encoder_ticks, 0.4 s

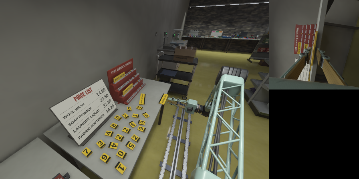R joints 60 72 87 82 93 -69, 720 -513 5, 78 63 0, 0 0 -100, 26. Torso joints 38. Base. Head -23 32. Camera 62 175 689, 78 -33 -53, -39 -92 0
2725,2862,3041,2980,3105,1261,26,38,0,0,2048,1786,2411

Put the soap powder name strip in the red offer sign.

2708,2861,3045,2995,3097,1263,26,38,0,0,2048,1786,2411
